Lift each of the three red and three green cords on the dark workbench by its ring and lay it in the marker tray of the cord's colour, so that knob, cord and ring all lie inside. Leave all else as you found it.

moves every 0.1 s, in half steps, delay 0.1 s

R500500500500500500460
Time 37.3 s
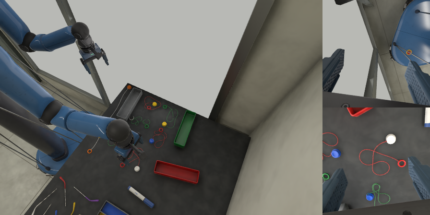C559 R466705318509600502450506414094e389666345 L410702434507600499416505445094e331668447

R487508497494506495460
R464520490488518487460
R441538487483524483460
R425556484479524485460
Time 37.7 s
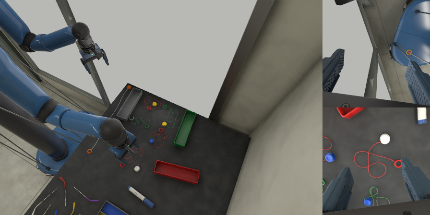C559 R461709316515599495443505418067e383668348 L411702434507600499416505445094e331668447

R431562486479518485500
R451556490480512483500
R474536494486506488500
R491514498
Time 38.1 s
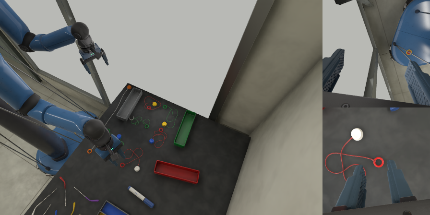C559 R448721314524595478433500425034e361669356 L410702434507600498416505445094e331668447

R500504500498500499500
hold
hold
R504510495
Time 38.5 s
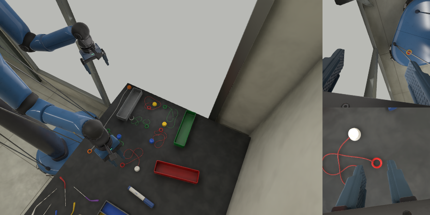C559 R448722313526594477433500425034e358669357 L411702434507600498416505445094e331668447

R515530489
R519546487
R515552489
R509544492
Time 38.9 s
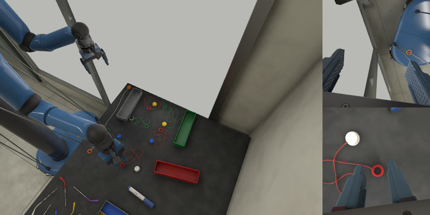C559 R450730311526594477433500425034e362669356 L410702434507600498416505445094e331668447

R503530497
R500514500
R499504502
hold
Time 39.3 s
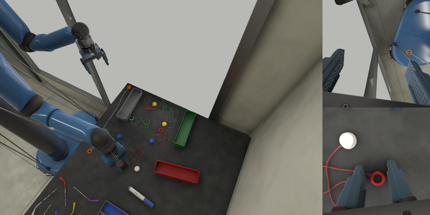C559 R451735311526594477433500425034e364669355 L410702434507600498416505445094e331668447

R500502500500500500478
hold
hold
hold
hold
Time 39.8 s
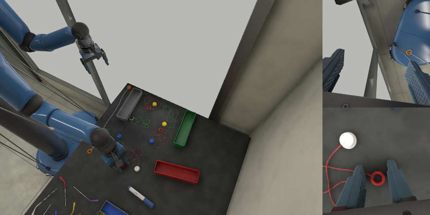C559 R451735311526594477433500425034e363669355 L410702434507600498416505445094e331668447

R500502500
hold
hold
R500482500
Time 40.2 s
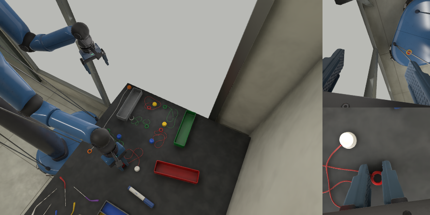C559 R451735311526594477433500425021e363669355 L410702434507600498416505445094e331668447

R503458500500500497500
R507432498497500495500
R508414496495502493500
R514402496494502492500
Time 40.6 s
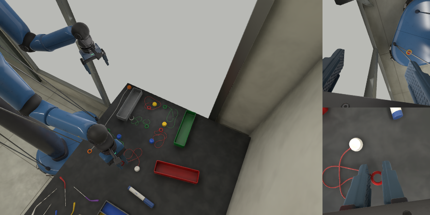C559 R452724310528593475433501426021e362669356 L410702434507600499416505445094e331668447

R518398494492500491500
R522398492492502491500
R523398491492502494500
R523398491491502492500
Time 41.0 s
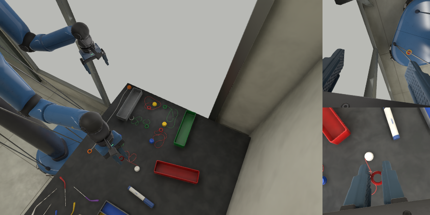C559 R456701309534589470432501426021e363669355 L410702434507600498416505445094e331668447

R522398492489504491500
R521398494488506493500
R521398494486506491500
R518398494486508488500
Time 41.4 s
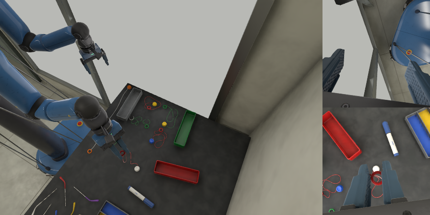C559 R461678308539584461430499429021e371669352 L410702434507600499416505445094e331668447

R515396494486510488500
R514396496485512487500
R511396496483512486500
R507396498484514481500
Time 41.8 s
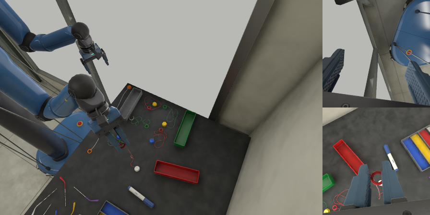C559 R464655307543574449424499435021e382668350 L410702434507600499416505445094e331668447

R504400498487514481500
R501416498490514484500
R506432500494514485500
R529440496500508484500
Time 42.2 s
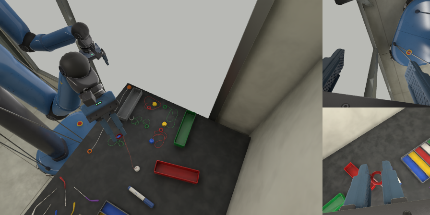C559 R465635306546563438418504443021e394665349 L410702434507600498416505445094e331668447

R555444491503502484500
R574446486507498485500
R585446485510496485500
R590450487513494488500
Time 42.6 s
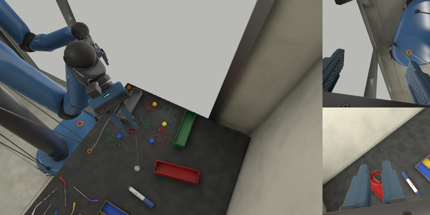C559 R478622304552560440418515445021e409659347 L410702434507600498416505445094e331668447

R590454487514492493500
R591460485512492495500
R592470486514492496500
R592482486514492499500
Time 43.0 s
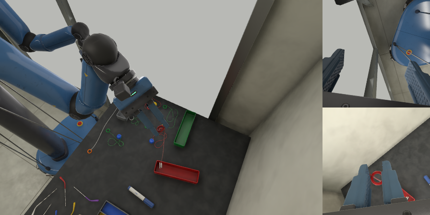C559 R499613301558563448422525443021e425647341 L410702434507600498416505445094e331668447

R591494485510492501500
R590506487510492501500
R587514487508492499500
R578516488506494500500
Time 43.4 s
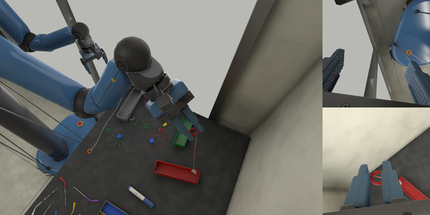C559 R519612298560568457425529441021e435636336 L410702434507600498416505445094e331668447

R565516492504496498500
R538510495
hold
hold
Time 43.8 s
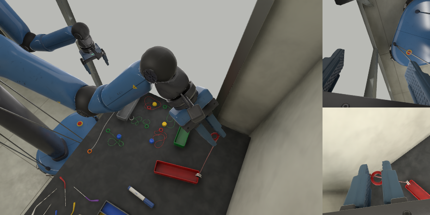C559 R531615296561568460426531440021e439630334 L411702434507600498416505445094e331668447

hold
hold
hold
hold
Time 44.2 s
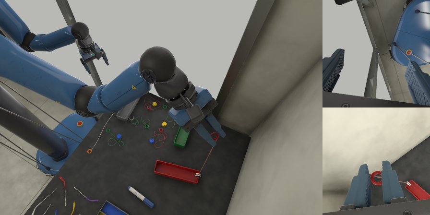C559 R530615296561568460426531440021e439631334 L410702434507600498416505445094e331668447

hold
hold
hold
hold
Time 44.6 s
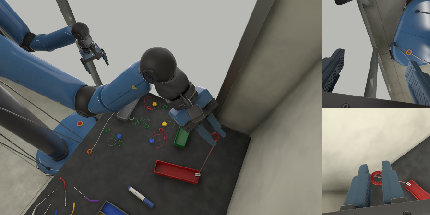C559 R531615296561568460426531440021e439631334 L410702434507600498416505445094e331668447

hold
hold
hold
hold
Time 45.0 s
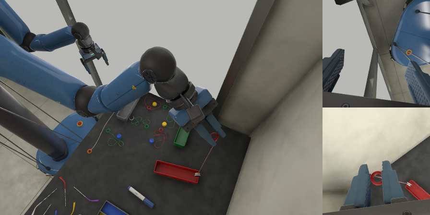C559 R531615296561568460426531440021e439631334 L410702434507600498416505445094e331668447

hold
hold
hold
hold
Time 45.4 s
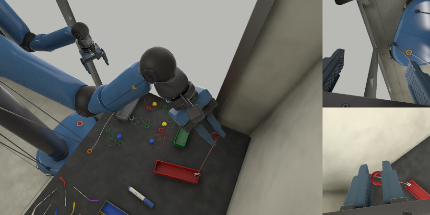C559 R530615296561568460426531440021e439631334 L410702434507600498416505445094e331668447

hold
hold
hold
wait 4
R489522504503500503500
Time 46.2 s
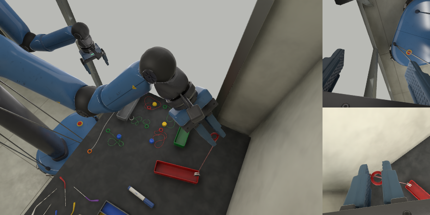C559 R531615296561568460426531440021e439631334 L410702434507600498416505445094e331668447

R474546507508500506500
R451562511511500509500
R432566516511502512500
R417556514512506510500
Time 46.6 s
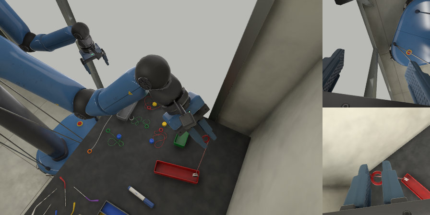C559 R525624298558573464425531442021e435636335 L410702434507600498416505445094e331668447

R409546512514510509500
R410550511514512509500
R420560508512512510500
R441576508514512512500
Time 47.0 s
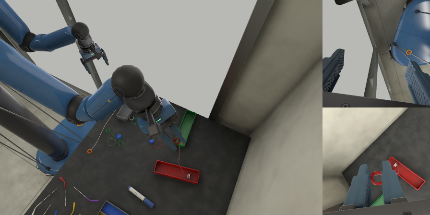C559 R506636301551579467420531450021e424647336 L410702434507600498416505445094e331668447

R464588509514512512500
R497596513514508509500
R527602515513506506500
R546606507513508503500
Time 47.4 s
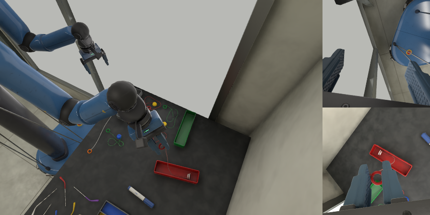C559 R498654303543586472414530459021e414655338 L410702434507600498416505445094e331668447

R554606498513512497500
R555602478511516493500
R552600463511520491500
R554594467509522486500
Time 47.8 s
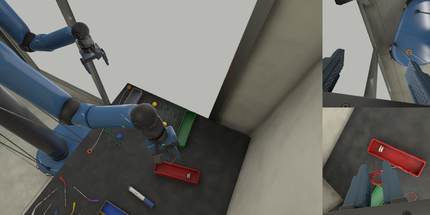C559 R509678302540589477410533470021e414655339 L410702434507600498416505445094e331668447

R558590478509520484500
R545582496513518485500
R522578511516520487500
R492576525518520494500
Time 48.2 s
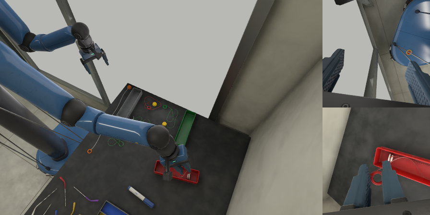C559 R520699297545587478411543488021e418652336 L410702434507600499416505445094e331668447

R463574532519520503500
R436564530521522510500
R420558527520522514500
R432556516517520511500
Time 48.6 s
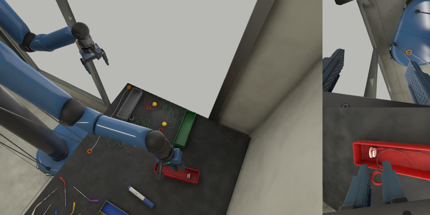C559 R513715303541590483410542509021e414655338 L410702434507600498416505445094e331668447

R454556505512516507500
R476554501505508504500
R493550499
R500528500
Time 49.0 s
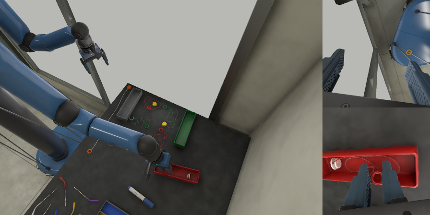C559 R502728305533593487409535523021e408658339 L410702434507600498416505445094e331668447

R500508500500500500500
hold
hold
R500498500
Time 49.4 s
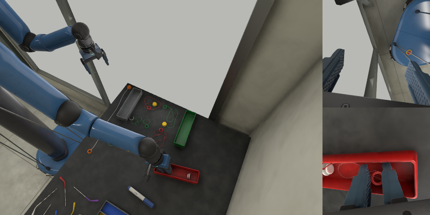C559 R502732305533593487409535523021e409658339 L410702434507600498416505445094e331668447

hold
R500500500500500500513
hold
R500498500
hold
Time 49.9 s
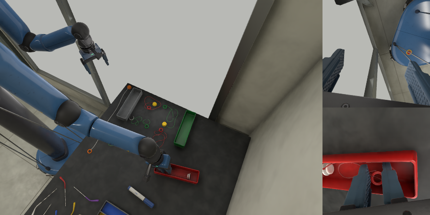C559 R502732305533593487409535523021e409658339 L410702434507600498416505445094e331668447

hold
hold
R500484500
R500456500
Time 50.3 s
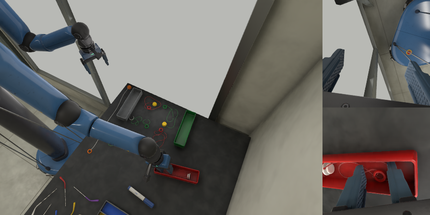C559 R502731305533593487409535523034e409658339 L410702434507600498416505445094e331668447

R488440508497496500500
R466440521490490499500
R444450536484482500500
R423464551482478503500
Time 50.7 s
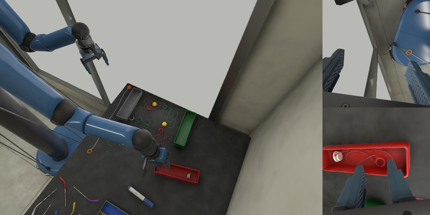C559 R497719308534593484408537516034e403661342 L411702434507600499416505445094e331668447

R411476556479474506500
R409486559477470509500
R410492560475466511500
R410496560475464511500
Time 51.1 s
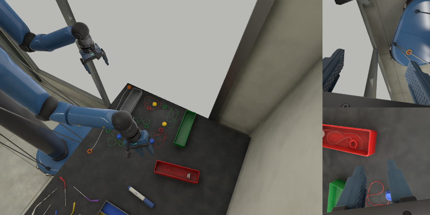C559 R478714321534591476406533491034e383668350 L410702434507600498416505445094e331668447

R409500562475462511500
R409504562474460512500
R409506562476456513500
R409508562478452513500
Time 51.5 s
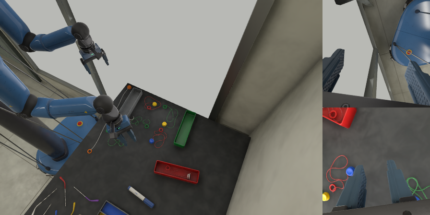C559 R458714335535588469412520458034e361669354 L410702434507600499416505445094e331668447

R410512560481450513500
R412516562485448511500
R412520562491448508500
R413524560495448509500
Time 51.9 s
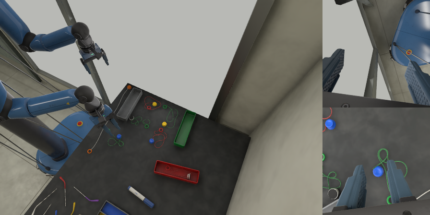C559 R438716348539587471433505426034e340665348 L410702434507600498416505445094e331668447

R425526552498452509500
R442526540498458506500
R464520527499472504500
R485510511500488503500
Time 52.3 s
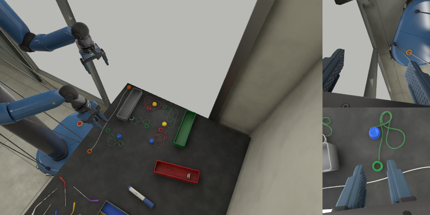C559 R423721358542589482461500408034e328658335 L410702434507600498416505445094e331668447

R497504503
hold
hold
R515518494
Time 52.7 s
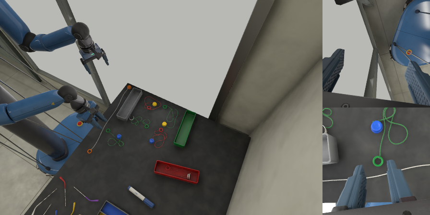C559 R422722359542589483464500407034e327657334 L410702434507600498416505445094e331668447

R529536488
R530546489
R522548492
R512538495
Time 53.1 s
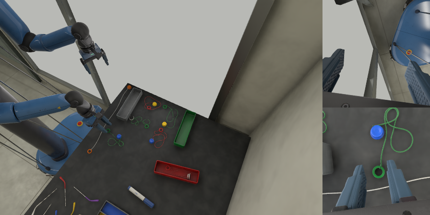C559 R428730357542589483464500407034e329660340 L410702434507600498416505445094e331668447

R504524498
R500512500
hold
hold
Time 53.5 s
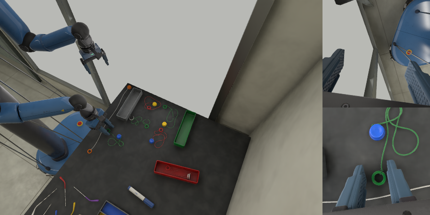C559 R429735357542589483464500407034e331661342 L410702434507600498416505445094e331668447

R498502499500500500478
hold
hold
hold
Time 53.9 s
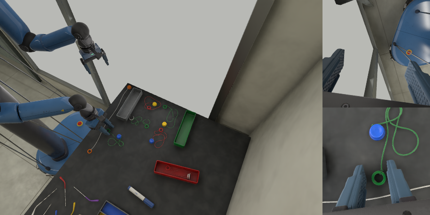C559 R429735357543589483464500407034e331661341 L410702434507600498416505445094e331668447

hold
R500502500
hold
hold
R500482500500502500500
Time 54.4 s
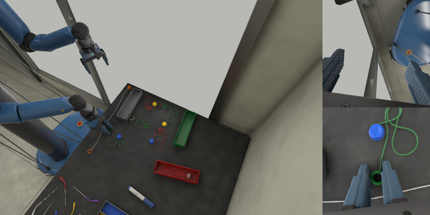C559 R429735356542589483464500407021e331661341 L410702434507600498416505445094e331668447

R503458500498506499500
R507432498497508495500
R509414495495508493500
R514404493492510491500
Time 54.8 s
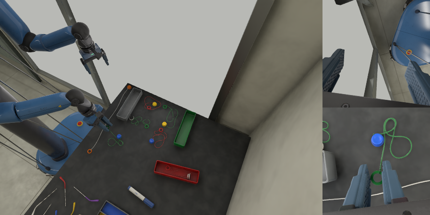C559 R430724356544588480460499408022e330660340 L410702434507600498416505445094e331668447

R518398491491512489500
R521398491489514488500
R523398491488514487500
R523398491484514484500
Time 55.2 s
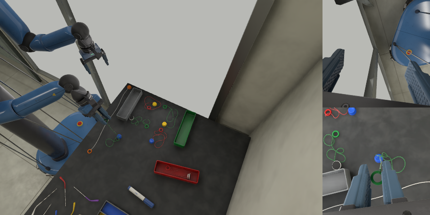C559 R433701354549582470451497413021e332661337 L410702434507600498416505445094e331668447

R522398490481516482500
R521398491480518480500
R521398491478520479500
R519396493477522475500
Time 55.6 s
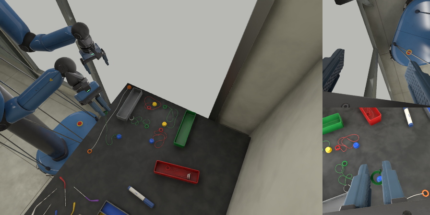C559 R438679352555570453440493420021e342664337 L410702434507600499416505445094e331668447

R518396494475524474500
R515396494475524471500
R512396495476524469500
R509396495478522471500
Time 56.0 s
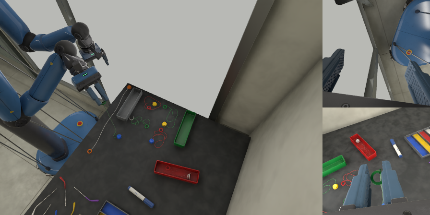C559 R441656351557548433426494433021e355668343 L410702434507600499416505445094e331668447

R507398495481522473500
R504412498485518477500
R507428501491514482500
R526438506503510487500
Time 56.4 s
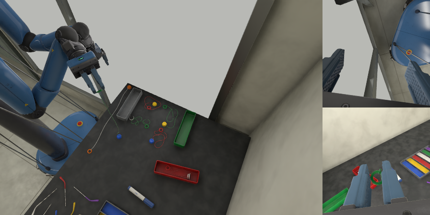C559 R443636350553529420417501445021e366669353 L410702434507600498416505445094e331668447

R548440514515504489500
R561440517520498488500
R563442519522494490500
R560446519522488490500
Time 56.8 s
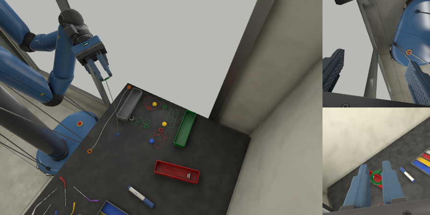C559 R453622353554534423416515448021e382667366 L410702434507600499416505445094e331668447

R558452518519484493500
R557458516517480496500
R560466519515476497500
R569478521513472500500
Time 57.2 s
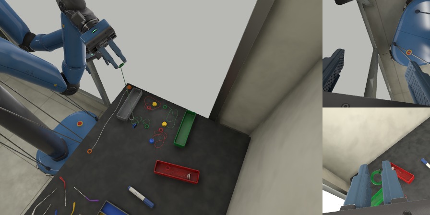C559 R467612357564542436424527441021e399661376 L410702434507600498416505445094e331668447

R576486525509470505500
R583494528506468508500
R589500528504468511500
R591500529504470514500
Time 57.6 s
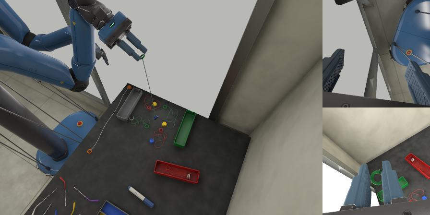C559 R484610363574549454437527427021e411655376 L410702434507600498416505445094e331668447

R591500529504470517500
R585502527504472517500
R577502526504474517500
R572500524503476515500
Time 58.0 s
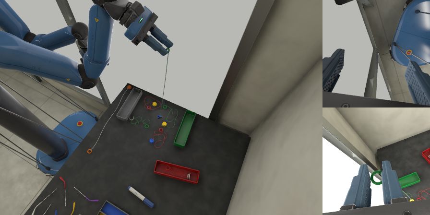C559 R504610369575559472451523416021e423647374 L410702434507600498416505445094e331668447

R566502521504478514500
R560504519503480513500
R557508519501482511500
R559514520499484510500
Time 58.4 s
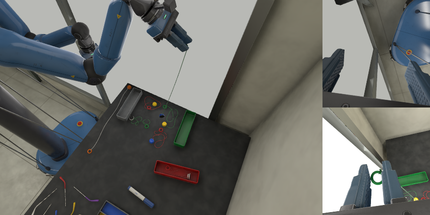C559 R518610373572568485462519409021e433638372 L410702434507600498416505445094e331668447

R561518520498484509500
R559518520499486504500
R553516518502490501500
R531510510500494500500
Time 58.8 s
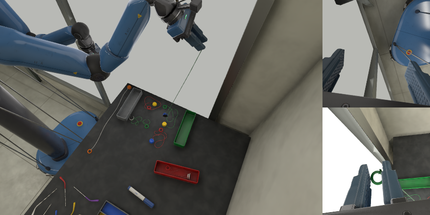C559 R532613378570571492471517406021e439632371 L410702434507600498416505445094e331668447

R507504504
hold
hold
hold
